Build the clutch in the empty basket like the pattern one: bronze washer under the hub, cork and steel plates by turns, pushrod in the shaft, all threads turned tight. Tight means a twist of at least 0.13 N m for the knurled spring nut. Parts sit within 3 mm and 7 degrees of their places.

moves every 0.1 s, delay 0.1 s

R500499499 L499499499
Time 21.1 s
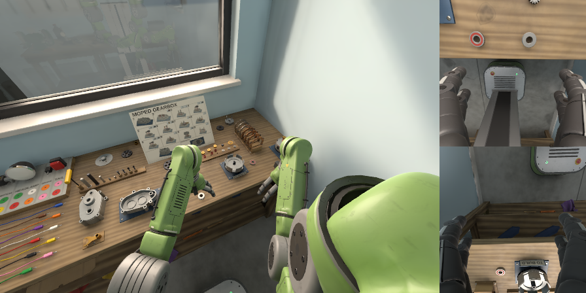C547 R567668338500600500408500460126t518426647i518574647m482574647r482426647e548626267 L481668330500600500592500540126t518574647i518426647m482426647r482574647e464620257

hold
Re500505502 Le500499501
R499499498 L500500498
L500500498
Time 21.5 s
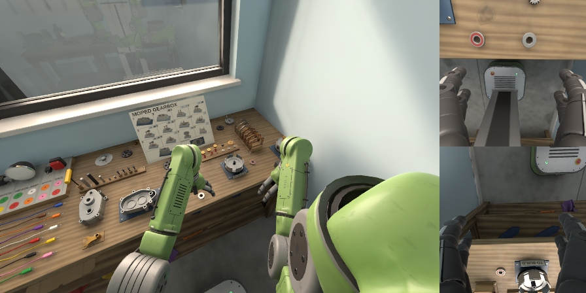C547 R567667338500600500408500460126t518426647i518574647m482574647r482426647e548626267 L481667330500600500592500540126t518574647i518426647m482426647r482574647e464619257

hold
hold
hold
B503495500
B508487500
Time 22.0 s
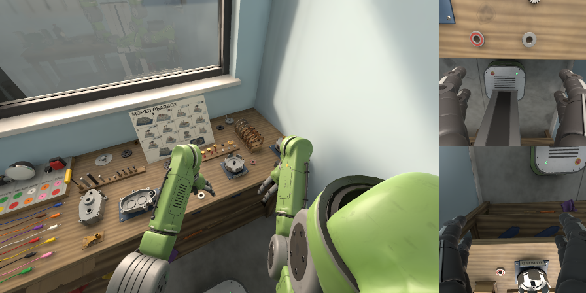C547 R567667338500600500408500460126t518426647i518574647m482574647r482426647e548627267 L481667330500600500592500540126t518574647i518426647m482426647r482574647e464619257

B514476500
B519466500
R504503504 B524457500
B529451500
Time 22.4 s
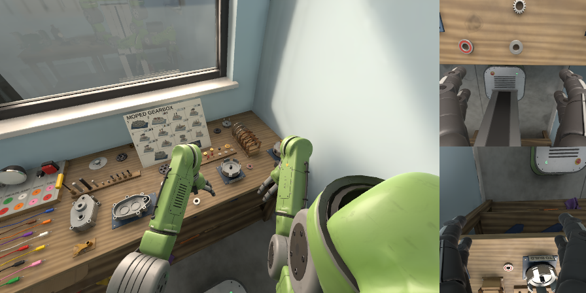C547 R568666339500600500408500460126t518426647i518574647m482574647r482426647e548627267 L481667331500600500592500540126t518574647i518426647m482426647r482574647e464620257

B531447501
B533444501
B533443501
B532445500
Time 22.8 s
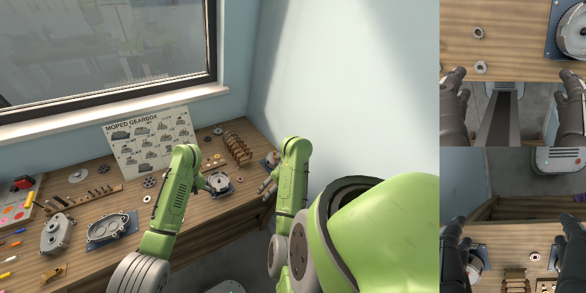C547 R567667338500600500408500460126t518426647i518574647m482574647r482426647e546627264 L481667330500600500592500540126t518574647i518426647m482426647r482574647e461619254

B529449500
B526455500
B522462500
B517470500
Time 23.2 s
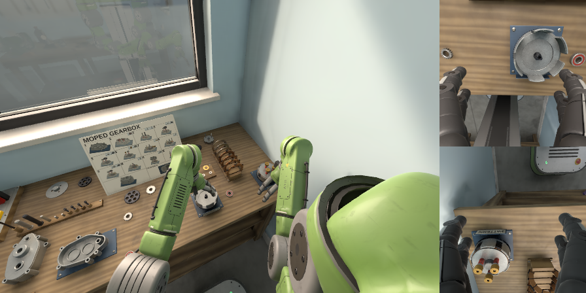C548 R567667337500600500408499460126t518426647i518574647m482574647r482426647e545626264 L480667330500600499592500540126t518574647i518426647m482426647r482574647e461619253

B511480500
B505491500
hold
hold
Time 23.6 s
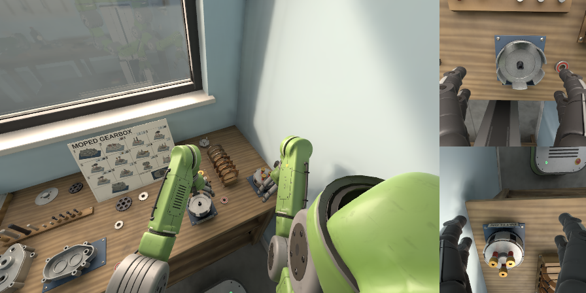C548 R566667337500600500408500460126t518426647i518574647m482574647r482426647e547626265 L480667329500600500592500540126t518574647i518426647m482426647r482574647e462619255

hold
hold
hold
hold
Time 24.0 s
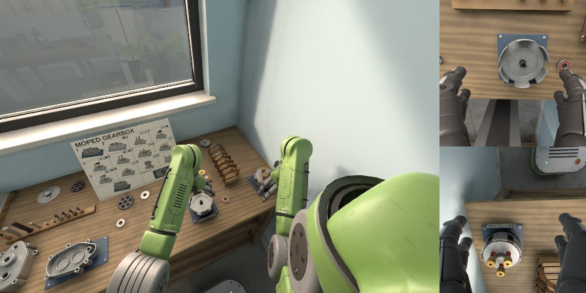C547 R567667339500600500408500460126t518426647i518574647m482574647r482426647e548627268 L481667331500600500592500540126t518574647i518426647m482426647r482574647e464619257

hold
hold
hold
hold
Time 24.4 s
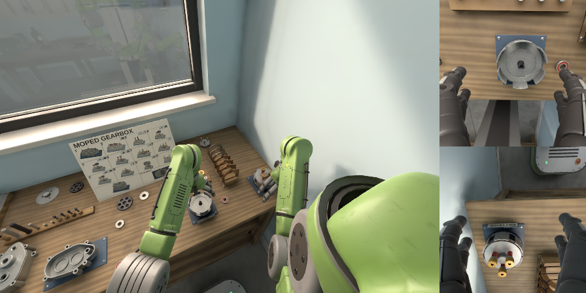C547 R567667338500600500408500460126t518426647i518574647m482574647r482426647e548627267 L481667330500600500592500540126t518574647i518426647m482426647r482574647e463619256

R497496500t500504500i500496500m500496500r500504500 L492499496501500501500
R494493503501500500500t500510500i500490500m500490500r500510500 L482498494
R486490506502500501500t500512500i500489500m500489500r500511500 L467497489502500502500
R478489508503499501500t500510500i500489500m500489500r500511500 L455496485504500503500
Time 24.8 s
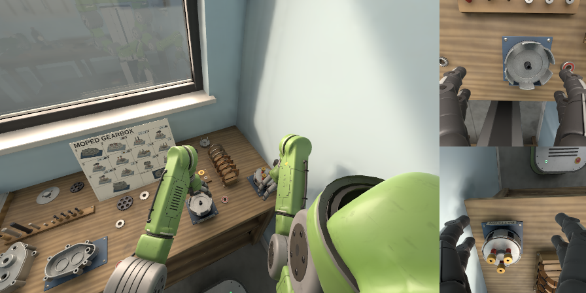C547 R565665339500600501408500461117t518434647i518566647m482566647r482434647e548626267 L475667329499600501592501540126t518574647i518426647m482426647r482574647e462620255

R472489511503499501500t500507500i500489500m500489500r500511500 L448495482505500504500
R469491512503499502500t500505500i500489500m500489500r500511500 L446495481504500505500
R468493513504499502500t500505500i500489500m500489500r500511500 L446495482504500505500
R469493514504499502500t500506500i500489500m500489500r500511500e498503504 L447495483504500505500e489508480
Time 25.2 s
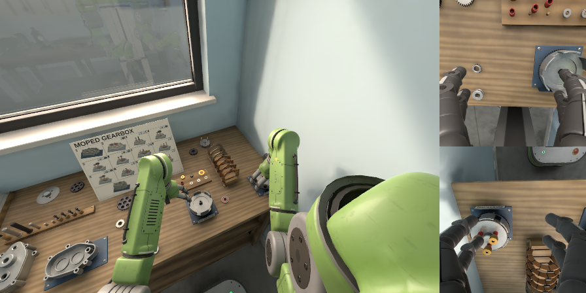C547 R552661346498600506409500459091t518444647i518551647m482551647r482449647e547626271 L451664322493599509592503540126t518574647i518426647m482426647r482574647e455622242

R469494515504499502500t500507500i500489500m500489500r500511500e496500508 L447496483504500505500
R469496514504499502500t500508500i500489500m500489500r500511500 L446496482504500505500
R469497514504499502500t500509500i500489500m500489500r500511500 L446495482504500505500
R469498513504499502500t500509500i500488500m500488500r500512500 L446495482504500505500
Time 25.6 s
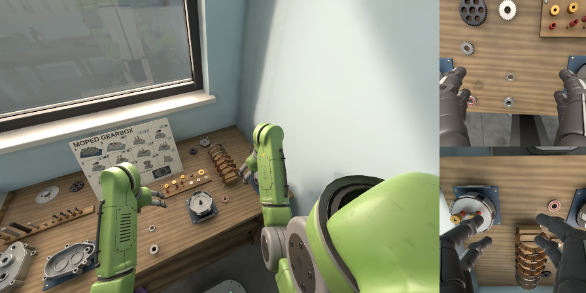C547 R541659352496599510409500458071t518452647i518539647m482539647r482461647e545626273 L431662316488598514592505540126t518574647i518426647m482426647r482574647e452624235

R469498513504499502500t500509500i500488500m500488500r500512500 L446495482504500505500
R469499514504499503500t500510500i500489500m500489500r500511500 L446495482504500505500
R469499514504499503500t500512499i500494499m500494499r500506499 L446495483504500505500
R469498514504499502500t500512499i500496499m500496499r500504499 L447496483504499505500
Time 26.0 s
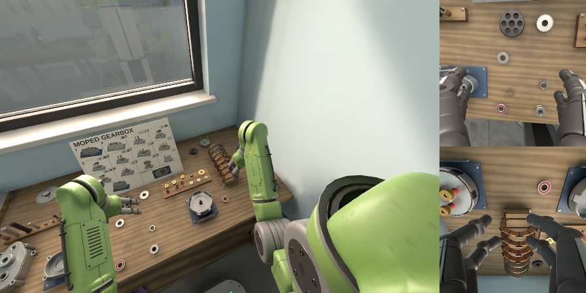C547 R528658358493599515410500457045t518465647i518526647m482526647r482474647e543628279 L408660309482596521591508540126t518574647i518426647m482426647r482574647e450625230

R469498514504499502500t500502500i500495499m500495499r500505499 L447496482504499505500
R470499513504499502500t500508498i500483495m500483495r500517495 L447495482504500505500
R470499513504499502500t500504500i500500501m500500501r500500501 L447495483504500505500
R470499514504499502500i500504501m500504501r500496501 L449496483504500505500
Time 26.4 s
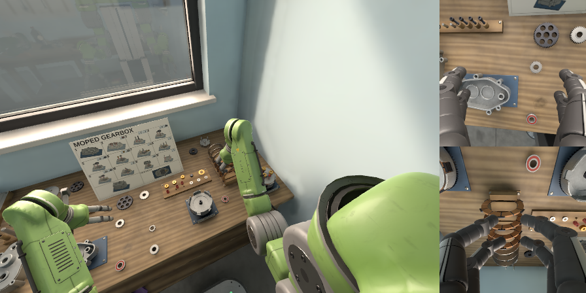C547 R515658365490597520410500456025t518475646i518515644m482515644r482485644e539630284 L385658303476594526590512541126t518574647i518426647m482426647r482574647e446626229

R470501513504499503500t500501501e490499508 L456496485504500504500
R472504513504499503500 L466496488503500504500
R474510512504500502500 L481497493
R476516511504500502500 L494499496
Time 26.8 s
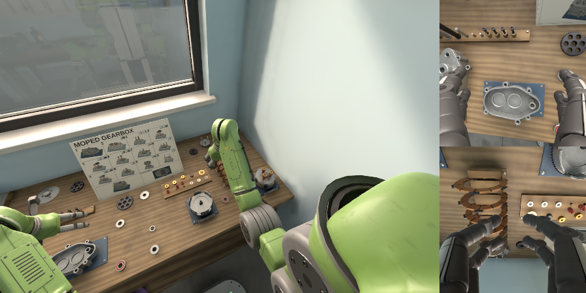C547 R501661372487596525411500455030t518477646i518523646m482523646r482477646e534631290 L367657297472591531590514542126t518574647i518426647m482426647r482574647e440627231

R477520510504499502500
R477521510503499502500
R478522511503499502500
R478523511503499502500
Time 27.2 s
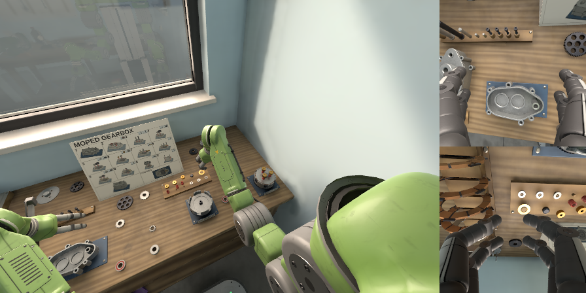C547 R491668376485595529411500454030t518477646i518523646m482523646r482477646e531633291 L367657297471591531590515542126t518574647i518426647m482426647r482574647e440627230

R479523510504499502500
R480522508
R486519506502500501500
R492514504502500501500
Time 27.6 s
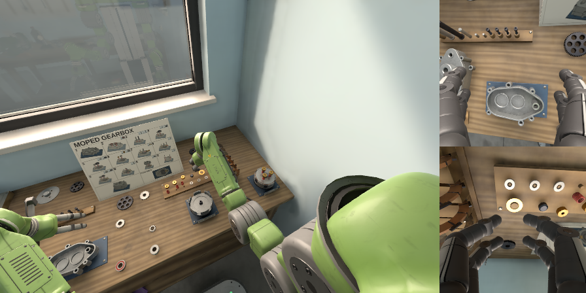C547 R482678381483593532412500453030t518477646i518523646m482523646r482477646e528635293 L367657297471591531590515542126t518574647i518426647m482426647r482574647e440627230

R497508501
hold
hold
hold
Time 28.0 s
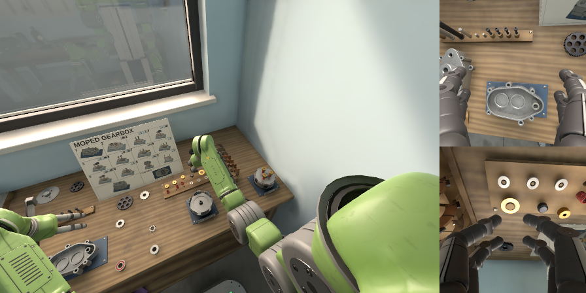C547 R480681382483593533412500453030t518477646i518523646m482523646r482477646e527636293 L367657297471591531590515542126t518574647i518426647m482426647r482574647e440627230

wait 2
R502499499 L502499500
hold
R502499499
hold
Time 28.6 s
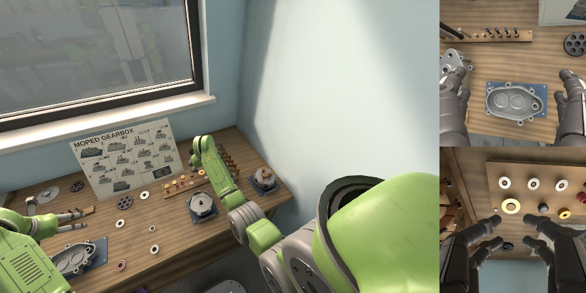C547 R481681382483593533412500453030t518477646i518523646m482523646r482477646e527636293 L367657297471591531590515542126t518574647i518426647m482426647r482574647e440627230

hold
R501502500
R501506501
R501512501
R501515500 L501499499
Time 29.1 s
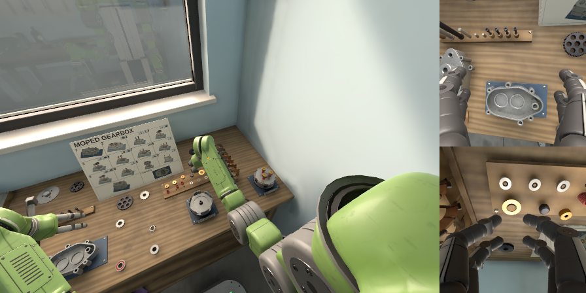C547 R481682382483593533412500453030t518477646i518523646m482523646r482477646e527636293 L367657297471591531590515542126t518574647i518426647m482426647r482574647e440627230

R501513499
R501507500500500501500
hold
R501500499
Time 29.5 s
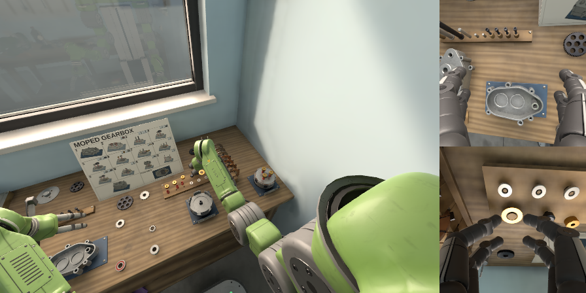C547 R481688382482593533412500453030t518477646i518523646m482523646r482477646e527638293 L367657297471591531590515542126t518574647i518426647m482426647r482574647e440627230

hold
hold
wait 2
Rt500505500i500496500m500496500r500504500
hold
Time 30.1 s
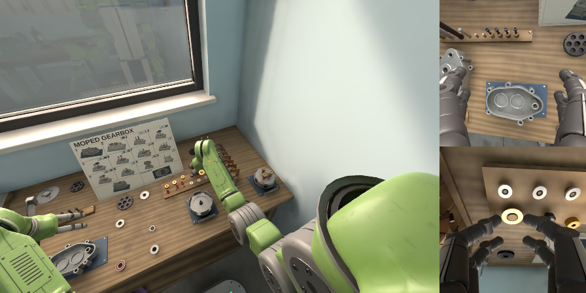C547 R481688382482593533412500453029t518477646i518523646m482523646r482477646e527638293 L367657297471591531590515542126t518574647i518426647m482426647r482574647e440627230

Rt500505500i500496500m500496500r500504500
Rt500505500i500496500m500496500r500504500
Rt500499500i500495500m500496500r500504500
Rt500498500i500495500m500496500r500504500
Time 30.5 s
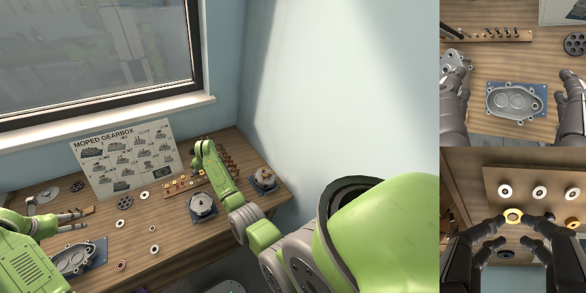C547 R481688382482593533412500453019t518484647i518519647m482518646r482482646e527638293 L367657297471591531590515542126t518574647i518426647m482426647r482574647e440627230

Rt500498500i500495500m500496500r500504500
Ri500495500m500496500r500504500
Ri500495500m500496500r500504500
Ri500499500m500495500r500505500
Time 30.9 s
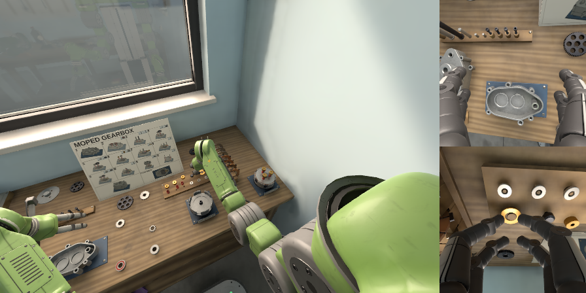C547 R481687382482593533412500453018t518481647i518515647m482513646r482487646e527638293 L367657297471591531590515542126t518574647i518426647m482426647r482574647e440627231

Rm500495500
Ri500500499m500495500r500505500
Rm500495500r500505500
Ri500499500m500498500r500502500
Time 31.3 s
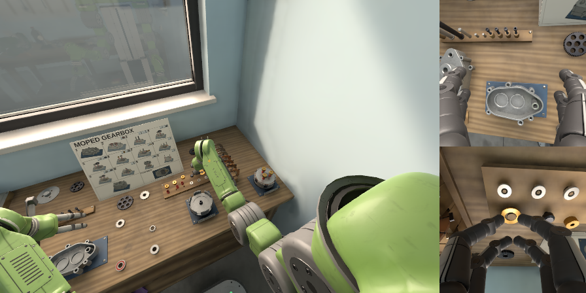C547 R481687382482593533412500453018t518481647i518515647m482507647r482492647e527638293 L367657297471591531590515542126t518574647i518426647m482426647r482574647e440627231

Rt500504499i500493498m500495498r500504498
Rt500508498i500487496m500490495r500509495
Rt500510496i500484494m500487493r500513493
Rt500509497m500488494r500512494
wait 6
R501498500
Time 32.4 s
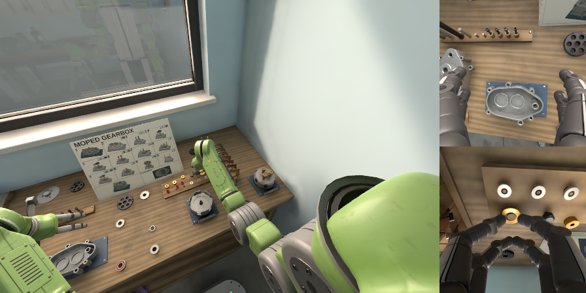C547 R481687382482593533412500453015t518483646i518515647m482505646r482494646e527638293 L367657297471591531590515542126t518574647i518426647m482426647r482574647e440627231

R501494499
R502485494500501500500t500507498i500487495m500491496r500509496
R502475486500504500500t500504499i500491497m500495498r500505498
R503468473500507500500t500504498i500492497
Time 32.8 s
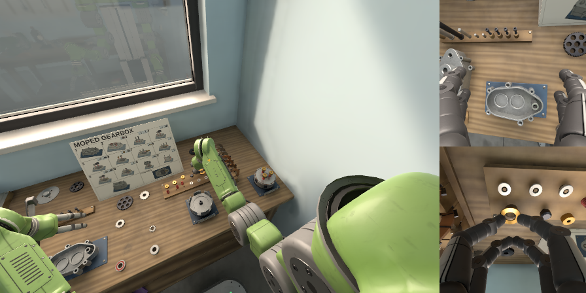C547 R481683380483593533411500454015t518483647i518514647m482506646r482494646e527637292 L368657297471591531590515542126t518574647i518426647m482426647r482574647e440627230

R504466461500510500500t500506497i500491496m500494497r500506497
R504474449500513500500t500507497i500490496m500492496r500508496
R505485442500516500500t500508497i500489495m500491496r500509496
R506497439499517499500t500509497i500487495m500490495r500510495
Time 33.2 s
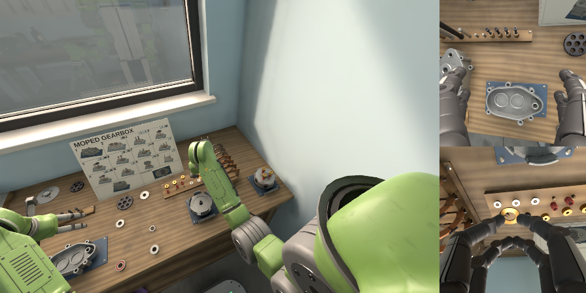C547 R483672363488592536405500469015t518482647i518513647m482506646r482494646e530639282 L367657297471591531590515542126t518574647i518426647m482426647r482574647e440627230

R506506440499517500500t500510496i500486494m500488494r500511494
R505512449499514500500
R504514461499511500500r500511495
R503511478
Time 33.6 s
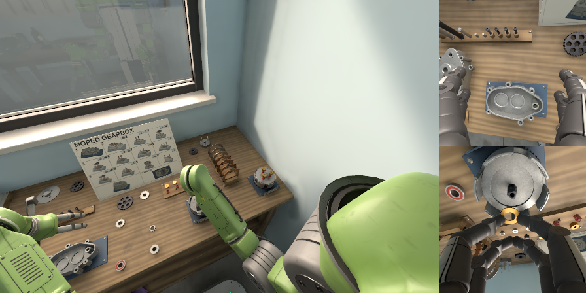C547 R484674341496593538400500490015t518482647i518513647m482505646r482494645e537643267 L367657298471591531590515542126t518574647i518426647m482426647r482574647e440627231

R502507491500503500500t500508497i500488495m500491496r500509496
Rt500505498i500492497m500495498r500505498
R500500499499500500500i500493498m500496499r500504499
R500499499
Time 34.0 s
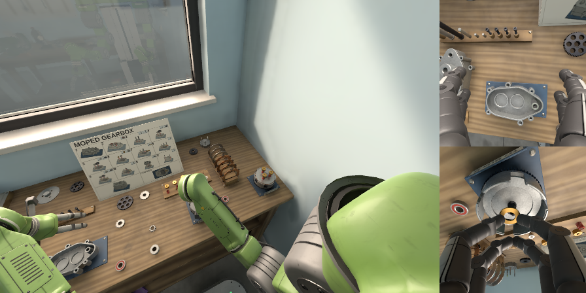C547 R485677337498593538400500495015t519482647i518513647m482506646r482494646e539644263 L367657298471591531590515542126t518574647i518426647m482426647r482574647e440627231

hold
Rt500504499m500495498
R501500499
R500501500
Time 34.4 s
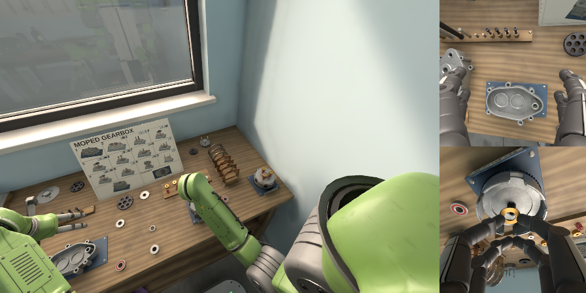C547 R485677337497593537400500494015t519482646i518513647m482506646r482493646e539644263 L367657297471591531590515542126t518574647i518426647m482426647r482574647e440627231

R499503500
R499505500
R500508499
R500511499
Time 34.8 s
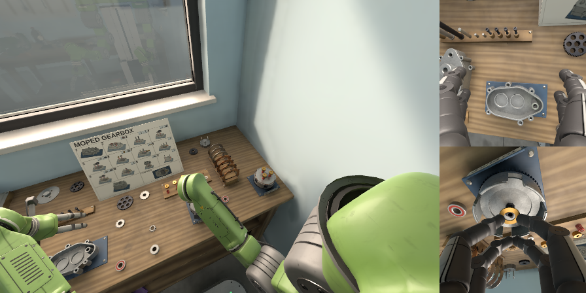C547 R484679337497593537400500494015t519482647i518513647m482506646r482493646e539644264 L367657297471591531590515542126t518574647i518426647m482426647r482574647e440627231

R501512499
R501511499i500493497r500505498 L501499499
R501507499i500494497
hold
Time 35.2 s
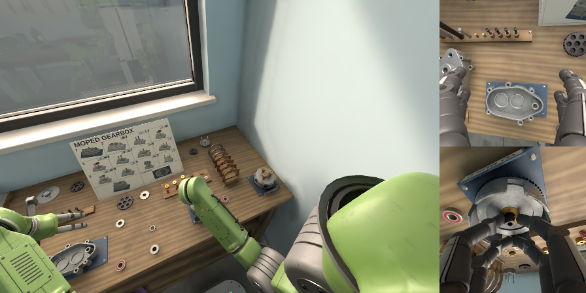C547 R484683337498593537400500494015t518482647i518513647m482506646r482493646e540645263 L367657297471591531590515542126t518574647i518426647m482426647r482574647e440627231

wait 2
Ri500495498m500497498r500503498
Rt500502499i500499499m500503499r500497499
Rt500500499i500504500m500510501r500491501
R501499500t500499500i500505500m500512501r500489501
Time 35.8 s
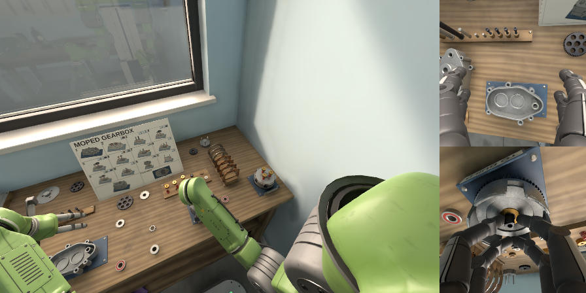C547 R484684337497593537400500494015t518482646i518513646m482508646r482492645e540646263 L367657297471591531590515542126t518574647i518426647m482426647r482574647e440627231

R501497500i500505500
R501494499i500503500
R501483499
R500471499
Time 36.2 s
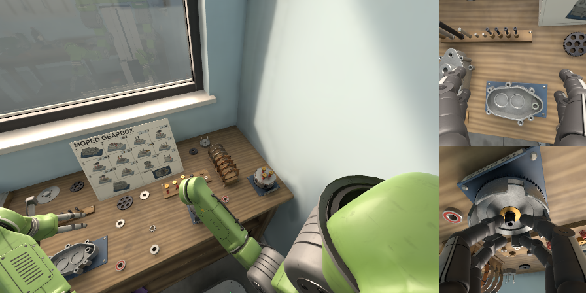C547 R484683337497593537400500494021t518481647i518518646m482518647r482482647e540645263 L367657297471591531590515542126t518574647i518426647m482426647r482574647e440627231

R500461500
R501458500
R501463499
R501473499
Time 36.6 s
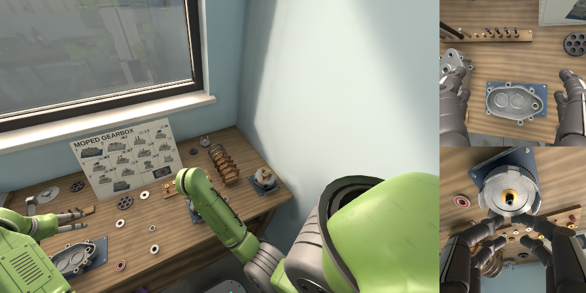C547 R484668337497593537400499494022t518481647i518519646m482519647r482482647e537641265 L367657297471591531590515542126t518574647i518426647m482426647r482574647e440627231

R501485500
R501494500
hold
hold
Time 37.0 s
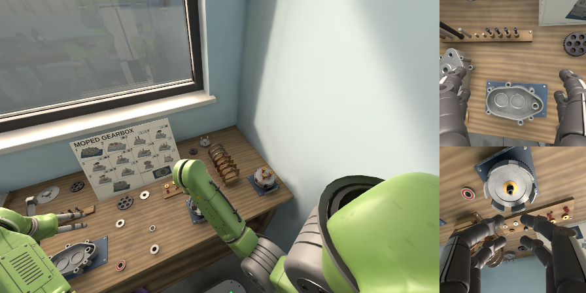C547 R484661337497593537400499494022t518481647i518519646m482519647r482482647e535638267 L367657297471591531590515542126t518574647i518426647m482426647r482574647e440627231

B500499501
B501494509
B503484525
B506473543
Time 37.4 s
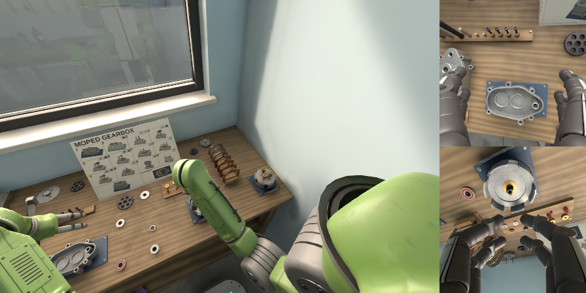C547 R484661337498593537400500494022t518481647i518519646m482519647r482482647e536638267 L368657298471591531590514542126t518574647i518426647m482426647r482574647e441627231

B509464556
B511459565
B511456568
B510458566
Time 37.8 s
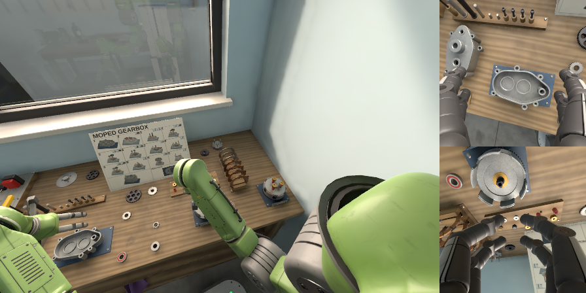C547 R485661338497593537400500494022t518481647i518519646m482519647r482482647e536638268 L368657298471591531590515542126t518574647i518426647m482426647r482574647e441627232

B509463558
B507472545
B505483529
B502494512
